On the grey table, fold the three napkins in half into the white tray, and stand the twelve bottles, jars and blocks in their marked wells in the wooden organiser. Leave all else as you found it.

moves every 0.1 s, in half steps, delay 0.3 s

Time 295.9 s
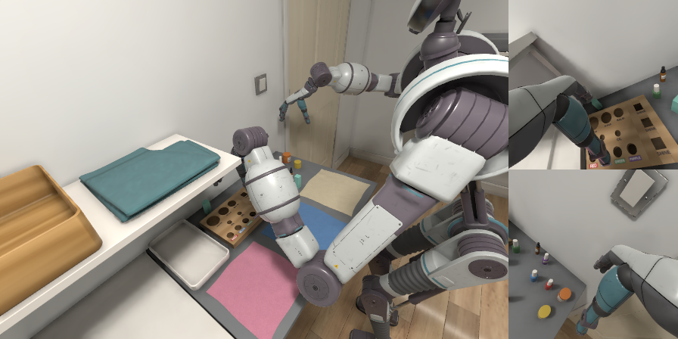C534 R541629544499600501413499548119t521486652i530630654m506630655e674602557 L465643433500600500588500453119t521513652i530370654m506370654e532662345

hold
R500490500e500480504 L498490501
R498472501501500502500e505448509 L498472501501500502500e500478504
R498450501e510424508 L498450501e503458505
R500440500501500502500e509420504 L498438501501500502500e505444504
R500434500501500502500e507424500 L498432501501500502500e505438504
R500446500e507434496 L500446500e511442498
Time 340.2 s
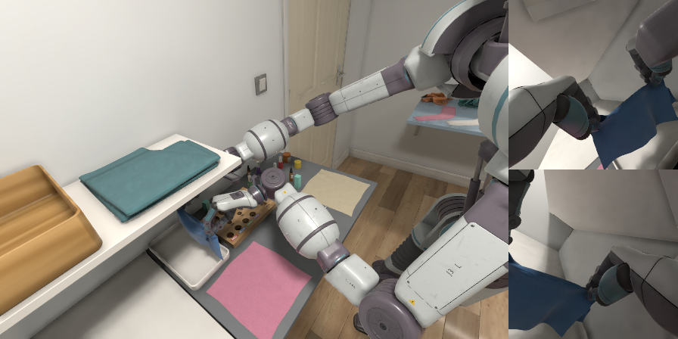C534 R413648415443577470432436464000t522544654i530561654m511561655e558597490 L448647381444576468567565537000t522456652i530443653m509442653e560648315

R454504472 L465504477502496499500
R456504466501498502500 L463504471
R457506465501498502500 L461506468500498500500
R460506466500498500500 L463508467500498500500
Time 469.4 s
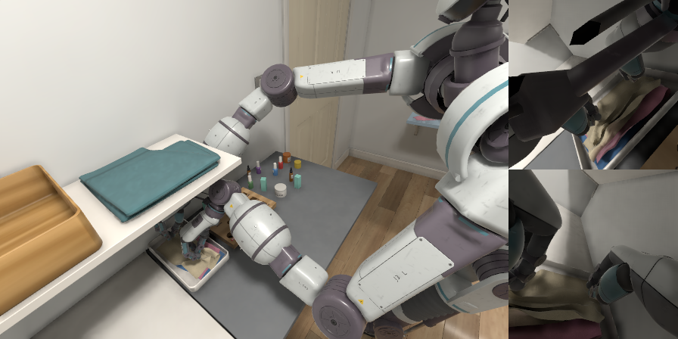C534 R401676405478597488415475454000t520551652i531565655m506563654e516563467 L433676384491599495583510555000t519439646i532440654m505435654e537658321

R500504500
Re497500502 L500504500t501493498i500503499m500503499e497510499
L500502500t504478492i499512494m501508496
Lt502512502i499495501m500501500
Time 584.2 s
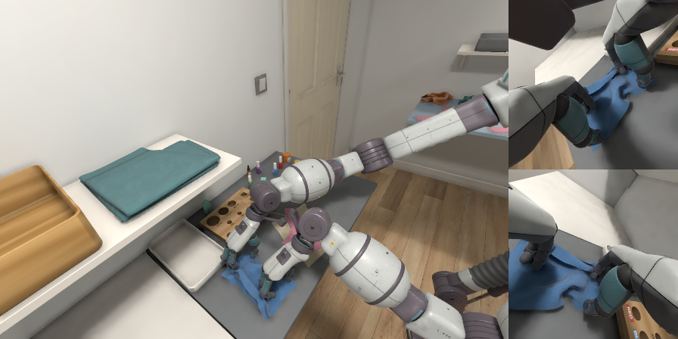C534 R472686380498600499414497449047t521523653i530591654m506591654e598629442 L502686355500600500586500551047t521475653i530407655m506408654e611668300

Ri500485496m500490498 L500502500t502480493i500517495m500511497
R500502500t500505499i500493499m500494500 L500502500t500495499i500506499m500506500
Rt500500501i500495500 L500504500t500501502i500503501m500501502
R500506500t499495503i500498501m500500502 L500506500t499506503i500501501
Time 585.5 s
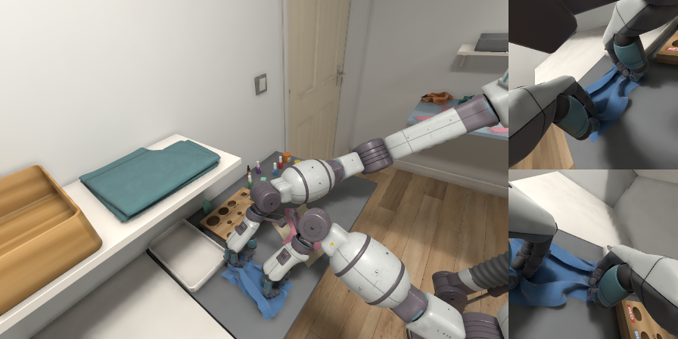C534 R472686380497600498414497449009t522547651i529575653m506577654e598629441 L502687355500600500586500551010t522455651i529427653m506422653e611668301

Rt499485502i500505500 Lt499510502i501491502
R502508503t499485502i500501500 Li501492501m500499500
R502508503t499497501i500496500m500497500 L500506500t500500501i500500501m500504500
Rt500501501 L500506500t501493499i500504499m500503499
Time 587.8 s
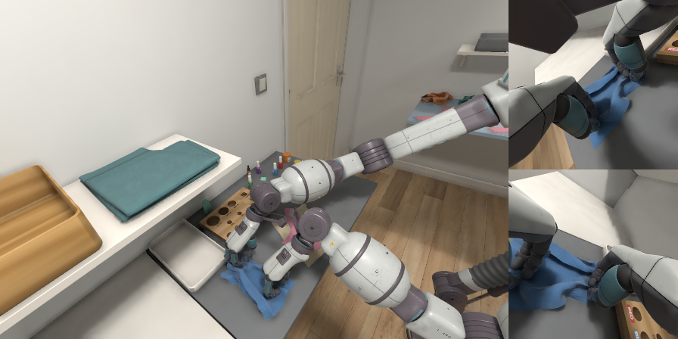C534 R472686380497600498414497449006t522547651i529573654m506574654e598629441 L502687355500600500586500551008t522455652i530428654m506424654e611668301

R501510502t500490502 Lt499509502i500495502
R501510502t500490502m500499500 Lt499510501i500496501
Rt500489502i500500499 Lt500510502
Ri499499499 Li500496501
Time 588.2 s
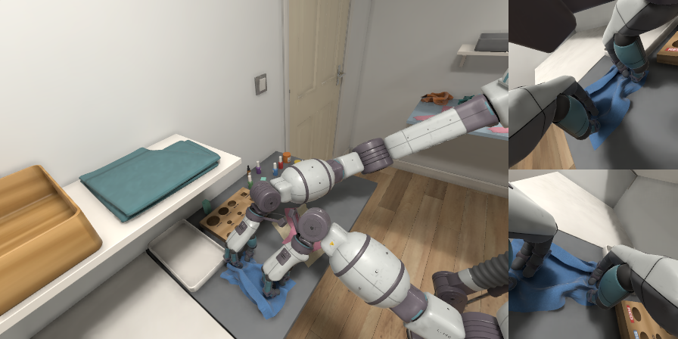C534 R472686380497600498414497449013t521543653i530577655m506577655e598629441 L501687355500600500586500551012t522456652i530425654m506424654e611668301

Rt500489502
Rt500489502
Rt500489502
hold
hold
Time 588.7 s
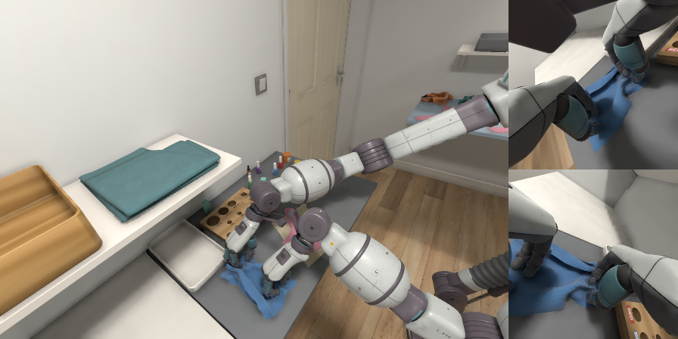C534 R472686380497600499414497449016t521540653i529577654m506576655e598629441 L501686355500600500586500551016t521460653i530423655m506424654e611668301

R502506503t500489502i500501500m500501499 L503506501t500508501i501496501m500499500e496498490
R502502503499500498500t500487502i500502500m500502500 L503502501t500509501i501495500m500498500e489494483
R499500503 L500500500t500508501i500495500m500498500
R498498501t500491501i500502500m500503500 L500498500502502499500t500506501i500496500m500498500
R497498499t500491500i500505500m500506500 Lt500507500i500497500m500495500
R496498498502500499500t500497500i500502500m500502500 L500498500t500500499i500501500m500497500
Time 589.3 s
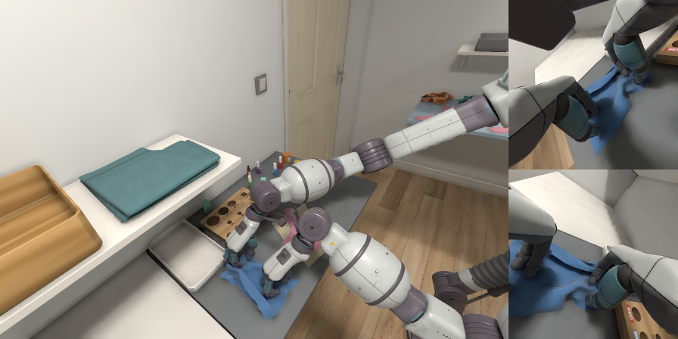C534 R472686380498600498414497449024t521533654i529578654m506577654e598629441 L502686355500600500586500551024t521466654i530420655m506422654e609668299

R492498495t500503499i500504500m500504500 Lt500499499i500498500m500495500
R491500494t500503499i500506500m500506500 L498500501t500501499i500495500m500493500
R493502497t500499499i500509500m500509500 Lt500506500i500491500m500491500
Rm500507500 Lt500509500i500490500m500490500
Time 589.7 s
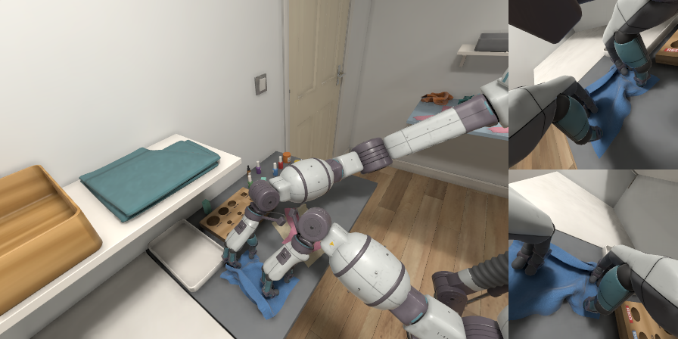C534 R472685380498600499414498449036t521525655i530581654m506582654e598628441 L502686355501600501586499551033t521471654i530417655m506418654e609668298

Lt500510500i500490500m500490500
R502500499
hold
hold
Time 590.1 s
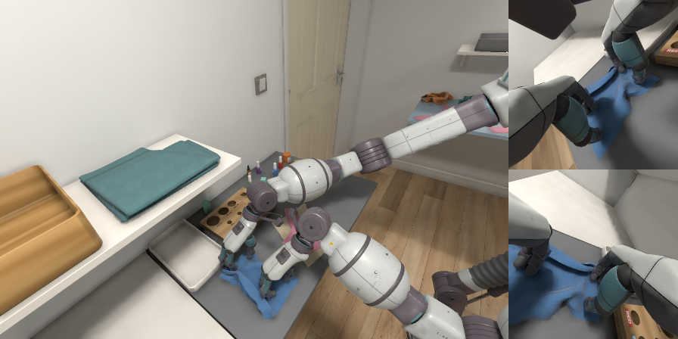C534 R470685379499600499414498449044t521526653i530590654m506590654e596627439 L501686355501600501586499551049t521477653i530407655m506407654e609668298

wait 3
R500504500 L500502500
R500510500 L500510500
R502514499 L500514500
R502512499 L502514499
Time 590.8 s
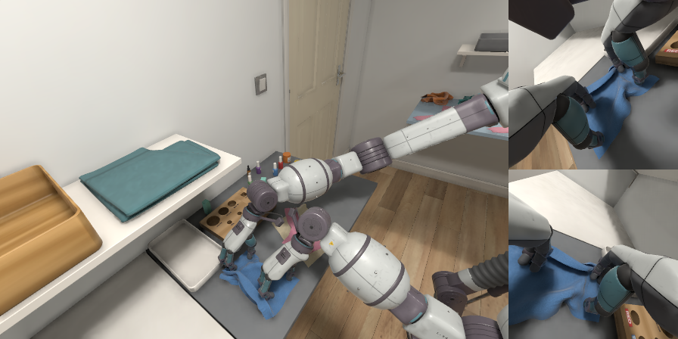C534 R470685379499600499414498449045t521525653i530591654m506591654e596627439 L501686355501600501586499551059t521482653i530402655m506402654e609668298

R500512500 L502514499499500498500
Rt501499500 L500512500i499499500
hold
hold
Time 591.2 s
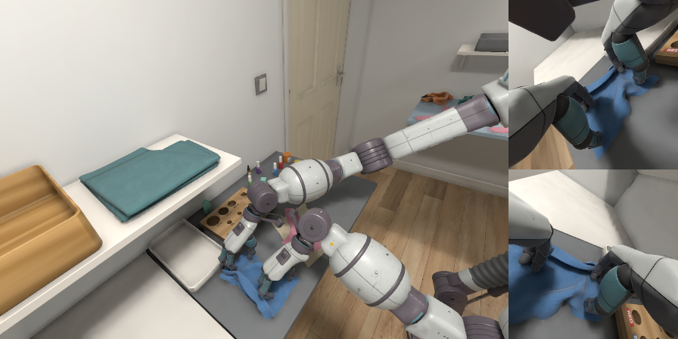C534 R470686379499600499414498449045t520526653i530591654m506591654e596628439 L501686355499600501586500551059t521482653i530402655m506402654e610668298

R500510500t502499500
R498508501 L499510498t501501500
hold
Rt502499501 Lm500499500
R500508500t502499501
hold
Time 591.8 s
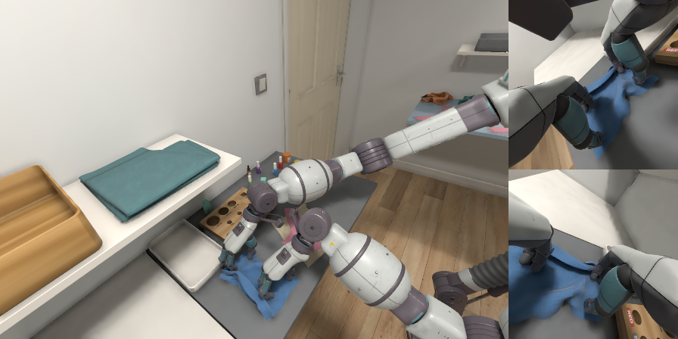C534 R470686379499600499414499449045t521525653i530591654m506591654e596627439 L501686356500600500586500550059t521482653i530402655m506402654e609668298

hold
Rt501500500i500501500 Lt501498500i500502500m500502500
Rt501507499i500497500m500498500 Lt501491500i500506500m500503500
Rt502514498i500492499m500495499 Lt502480497i500513498m500506499
Rt502520496i500488498m500493498 L502510499t502472495i500519497m500509498
Rt502523495i500487497m500493498 Lt502471493i500522496m500511498
Rt501514497i500493499m500495499 Lt501485497i500514498m500509499
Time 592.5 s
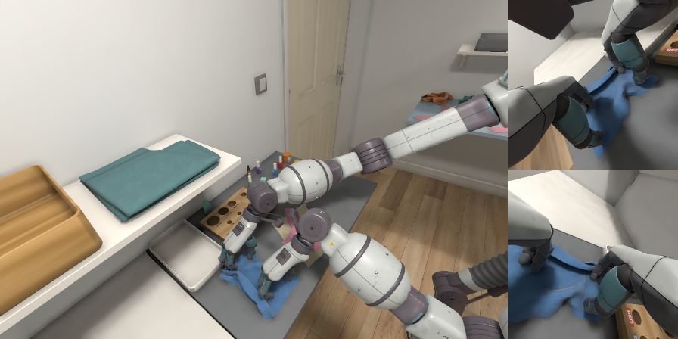C534 R470686379499600499414499449040t521528653i530587654m506589654e596628439 L501686355500600500586500551049t522474653i530405654m506405654e609668298

Rt500502500i500499500m500497500 Lt498522505i500488503m500496502
R500506500t499494502i500502501m500498501 Lt498528506i500479504m500492503
R500500500i500501501 L500500500500500500500i500478503m500490503
Rt500497502m500498501 Lt499513501i500484501m500493501
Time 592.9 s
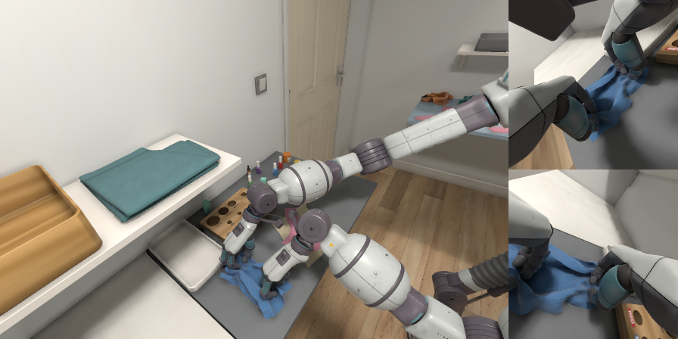C534 R470687379499600499414498449011t522547649i530576652m506582652e596628439 L501687355500600500586500551016t523455650i530423652m506414653e609668298

Rt500500501 Lt499508500i500490500
Ri500498500m500497500 Lt500506500
Rt500503500 Li500499500
Rt500501500 Li500501500m500499500
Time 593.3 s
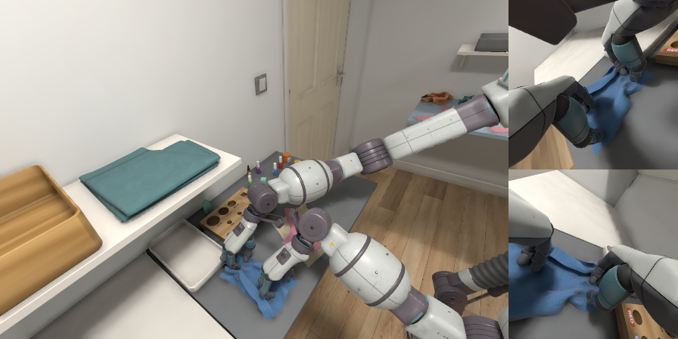C534 R470686379499600499414498449016t522542651i529578653m506580654e596628439 L501686355500600500586500551054t521477653i530401655m506405655e609668298

Rt500499501i500501501 Li500503500
Rt500497501 Lt500504500i500501500m500496500
Ri500501501m500500501 L500506500
Rt500497501 L500508500t500504501i500501500
L500510500498498501500t500498501m500501500
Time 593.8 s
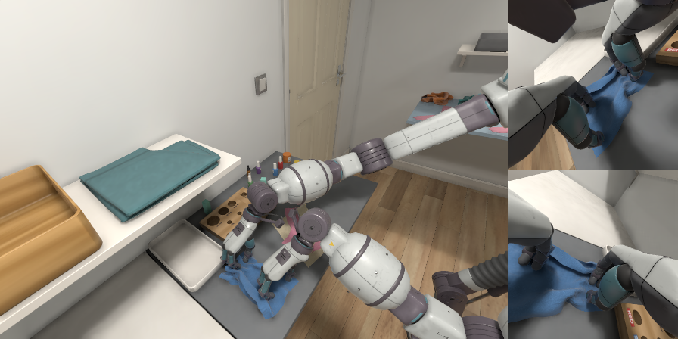C534 R470686379499600499414498449015t522543652i529577654m506578653e596628439 L501686355500600500586500551059t521481653i530400655m506404655e609668298

Rm500499500 Lt501490499i500506499m500504499
L503510501t502482498i500511499m500507499
Lt502479497i500512499m500507499
Lt502485498i500506499
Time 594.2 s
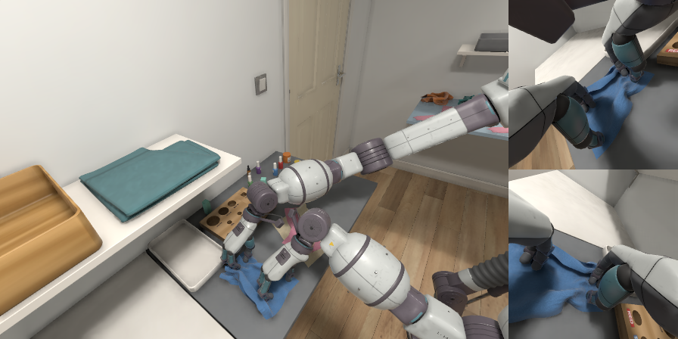C534 R470686379499600499414498449015t522543652i529578654m506578654e596628439 L501686355499600500586501551058t521481653i530402655m506403654e609668299

Lt501494499i500503500m500504500
Lt499502501m500504500
Lt499504502i500500501m500502501
Lt499504501m500502500
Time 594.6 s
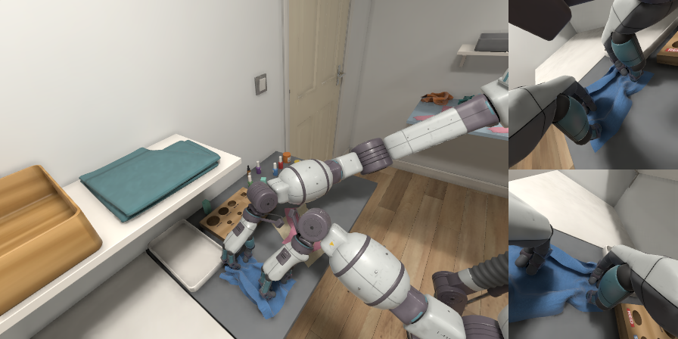C534 R470686379499600499414498449015t522542652i529578654m506578654e596628439 L501687355499600500586501551033t522464651i530412653m506410653e610668299

Lm500501500
Lt499506501i500498500m500499500
Lt499509501i500497500m500497500
Lt499511502i500496501m500495501
Lt499512502i500496501
Lt499512501
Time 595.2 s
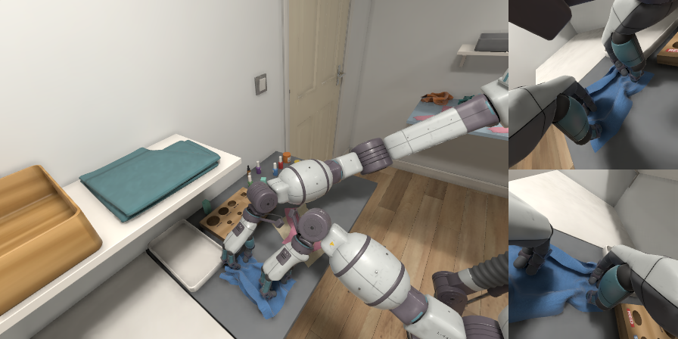C534 R470686379499600499414498449015t522542652i529578654m506578654e596628439 L501687355499600500586501551033t522465652i530412654m506412654e610668299

Lt499512501i500497500
Lt499512501i500497500m500499500
Lt499502501i500502500m500502500
Lt500501501i500501500m500501500
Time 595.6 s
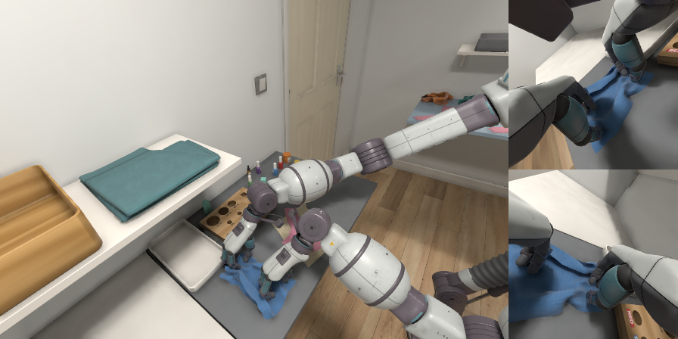C534 R470686379499600499414498449015t522542652i529578654m506578654e596628439 L501686355499600500586501551043t522472653i530409655m506409655e610668299

Lt501486498i500511498m500505499
Rt499497501 Lt502472492i499519495m500510497
Lt504463487i499524493m500513496
Lt503471490i500518495m500511497
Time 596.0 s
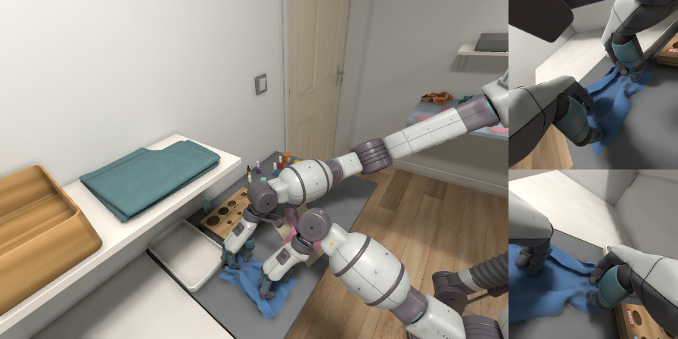C534 R470686379499600499414498449015t522543652i529578654m506578654e596628439 L501686355499600500586501551040t522471653i530412654m506411654e610668299

Li500511497m500509498
L500504500t501488496
L500508500t500492498i500509498m500503501
Lt500497500i500507499m500501502
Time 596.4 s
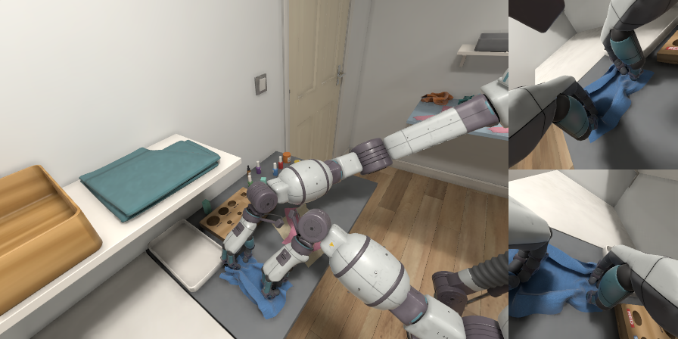C534 R470686379499600499414498449015t522542653i529578654m506578654e596628439 L501687355499600499586501551000t524445646i530428651m506425650e610668299

Lt499503502i500503500m500499502
Lt499505503i500501501
Lt499506503i500500501m500499501
Lt499506502i500498501m500499501
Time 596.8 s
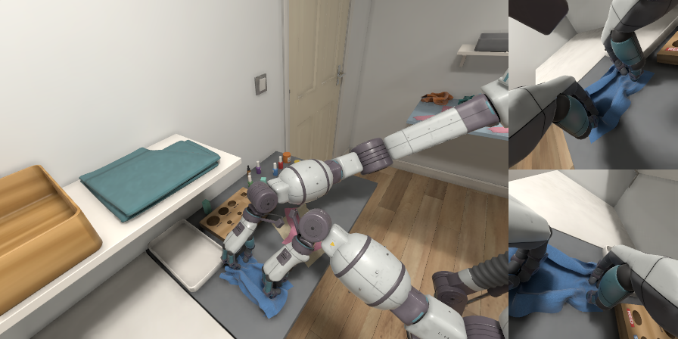C534 R470686379499600499414498449015t522542652i529578654m506578654e596628439 L501687355498600500586502551000t523445648i530428652m506427652e610668298

Lt499506502i500497501m500499501
Lt499507502
Lt499507503i500496502
L498502501500500500500t500504502i500498501
L500506500t501493498i500505499m500503500
L500510500501500497500t503478491i500515494m501509497
Lt504471487i500519492m501511496
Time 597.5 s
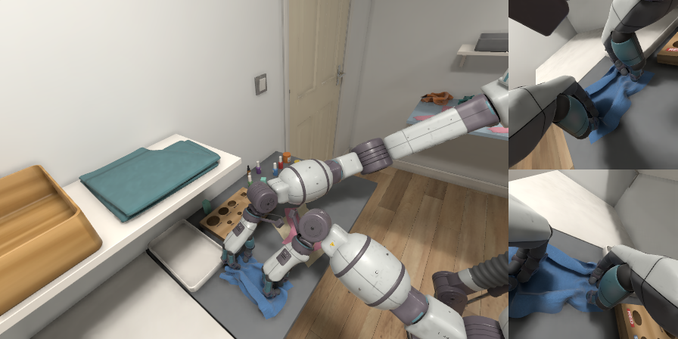C534 R470686379499600499414498449015t521542652i529578654m506578654e596628439 L501687355498600500586502551002t522450650i530429653m506426653e610668298

Li499518492
Lt503473487m500508496
Li499519492m500508496
Li500520492m500508497
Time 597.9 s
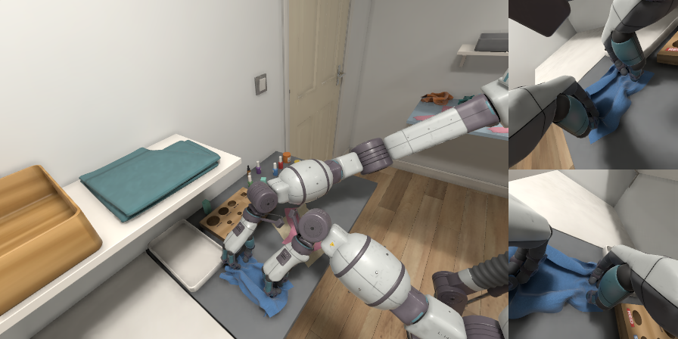C534 R470686379499600499414498449015t522542653i529578654m506578654e596628439 L501687355499600500586501551000t523447650i531431652m506430652e610668299

Lt505473487
L500510500m501508497
Lt505472486i501520491m501508496
hold
hold
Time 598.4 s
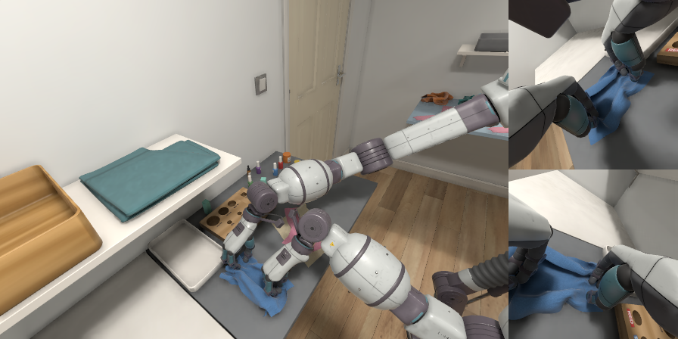C534 R470686379499600499414498449015t522542653i529578654m506578654e596628439 L501687355499600500586501551000t521447650i528432653m506432652e610668299

Li498520491m500508496
Lt503473487
R498504501
R498500501t500495501i500501500m500501500 L499508503499502498500
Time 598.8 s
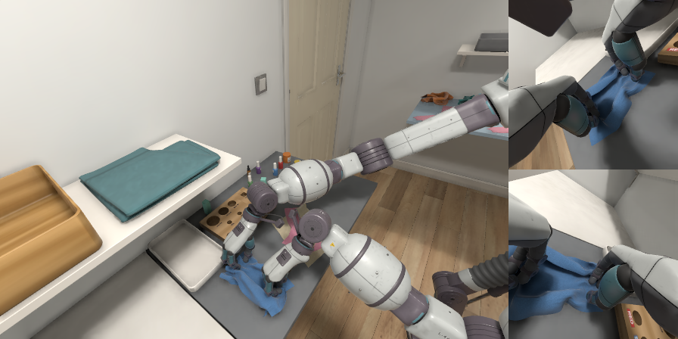C534 R470686379499600499414498449015t521542653i529578654m506578654e596628439 L501687355499600500586501551000t522445650i532432653m505432652e610668298

R499496503t500494500i500502500m500502500 L501504502t504473487m501509496
R499492503t500497500i501500500m500501500 L501500502i497520491
R500488500t500497500i500502500m500502500 L498496501i497521491m501510496
R499488498i500501500 L498494501498500501500
R499490498t500495500i500505500m500504500 L500492500t508472486m502511495
R499490498502500499500t500499500i500501500m500501500 L502490499i504523490m502511495
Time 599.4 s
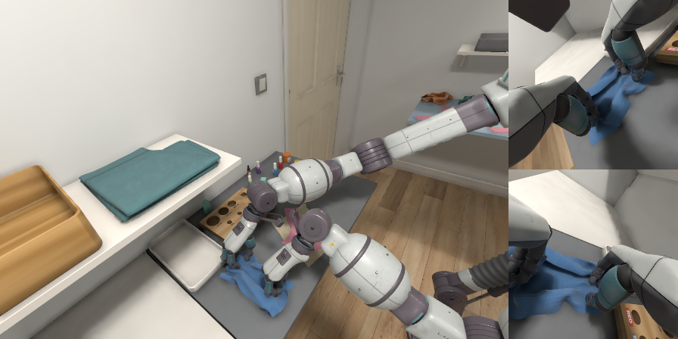C534 R470685379499600499414498449021t521537653i530579654m506579654e596628440 L501686355499600499586501551000t519445650i527431653m505431653e609668299

R500490500t500496500i500504500m500504500 L500488500
R501490497t500499500i500501500m500501500 L500488500
R502494499t500495500i500504500m500504500 L500490500m500511495
R499496498t500493500i500507500m500507500 L500492500t504472486
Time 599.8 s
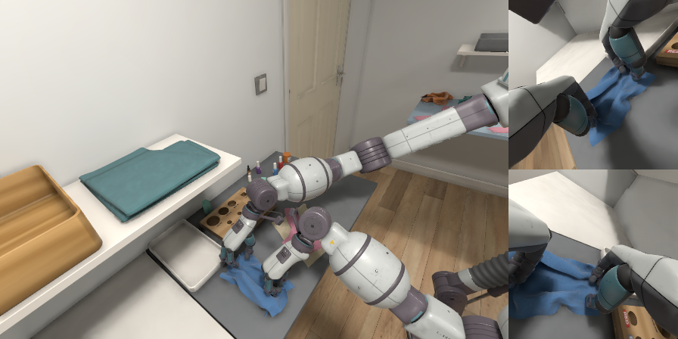C534 R470682379499600500414499449027t521534653i530582654m506582654e596627440 L501685355499600499586502551000t521445650i530432654m506432654e609668299

R500498500t500490500i500510500m500510500
Rt500489500i500511500m500511500 Lt504472486
Rt501489500i500510500m500510500
Rt501492500i500507500m500508500
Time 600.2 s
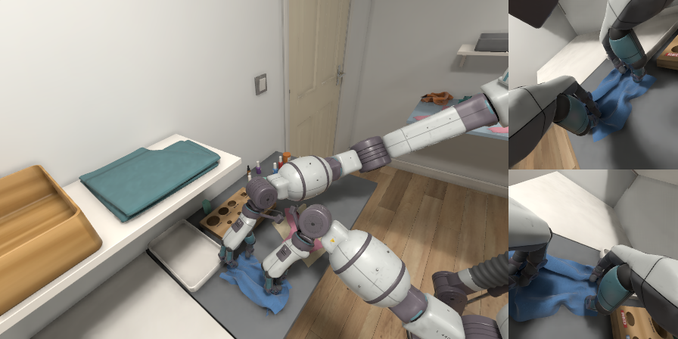C534 R470681379499600500414499449040t521528653i530588654m506588654e596626440 L501683355499600499586502551000t522444650i534434654m506434653e608667299

Ri500504500m500504500
Rt500498500 Lm501510495
hold
hold
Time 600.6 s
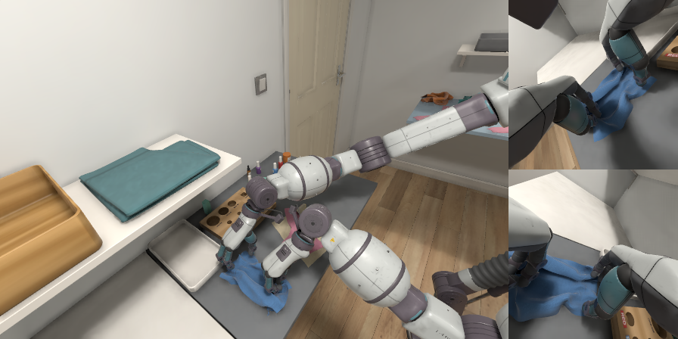C534 R470681379499600500414499449064t522516653i530600654m506601654e596626440 L501683355499600499586502551000t521443650i534435653m505434653e608667299

Lt505472486
Rt500502500i500498500m500498500
R503502501t500504500m500499500
R507506503t500512500i500493500m500497500
R508510505t500502500i500498500
R505514504t500505500i500496500m500497500
R501516502t500497500i500501500
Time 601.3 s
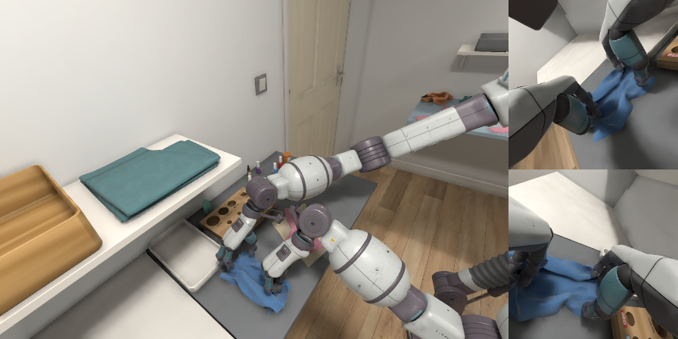C534 R471681379499600500414499449058t522520653i530598654m506599654e596627440 L501683355499600499586502551000t521443650i534435653m505434653e608667299

R500518500
R500514500i500501500
R500510500
hold
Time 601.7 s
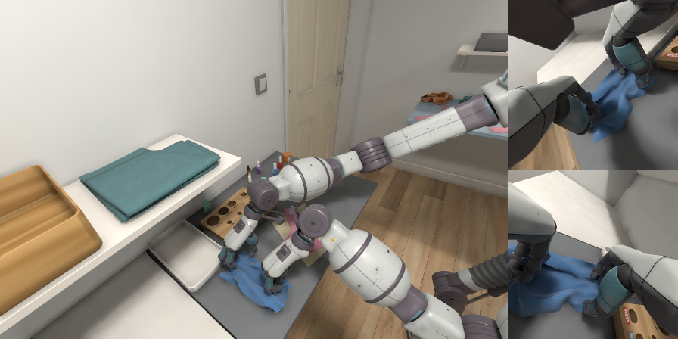C534 R471684380499600500414499449055t521521653i530596654m506597654e597628440 L501683355499600499586502551000t521443650i534435653m505434653e608667299

hold
hold
hold
R499502498
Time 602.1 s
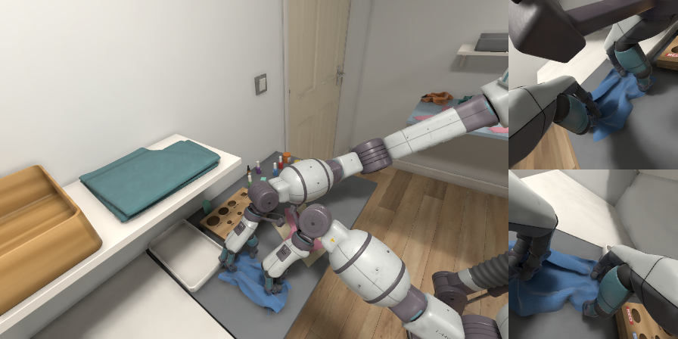C534 R471685380499600500414499449056t521520653i530596654m506597654e597628440 L501683355499600499586502551000t521443650i534435653m505434653e608667299

R500504500
R500504500
R500504500
R500506500
hold
R500504500
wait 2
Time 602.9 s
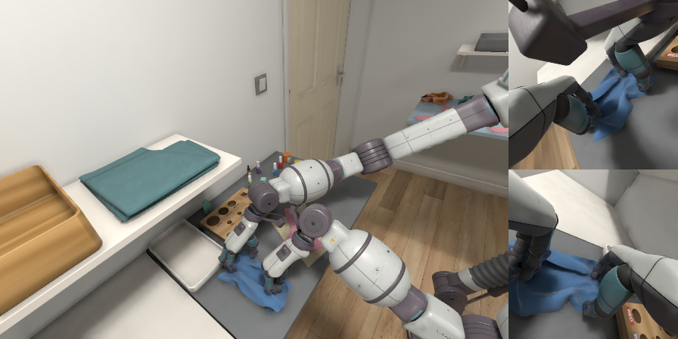C534 R471686379499600499414498449056t521520653i530596654m506596654e597628440 L501683355499600499586502551000t521443650i534435653m505434653e608667299

hold
Rt500509500i500495500m500497500
Rt501519498i500488499m500494499
Rt502527495i500483497m500491498
Rt502523494i500484497m500490498
Rt499489502i500506501m500500501
R500500500t498479504i500513503m500505502
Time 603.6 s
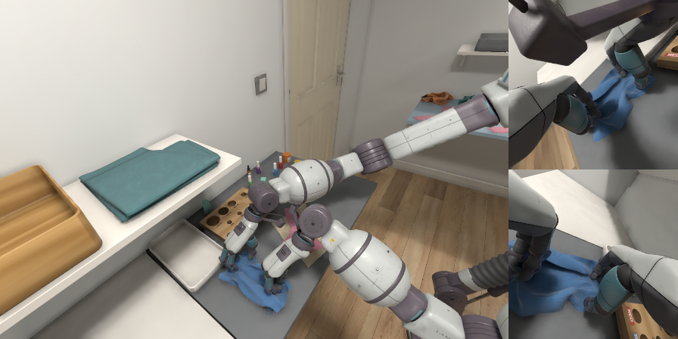C534 R471686379499600500414499449031t522536651i530585653m506590653e597628440 L501683355499600499586502551000t521443650i534435653m505434653e608667299

hold
Rt499489501
Rt500493501
Rt500494501i500502500
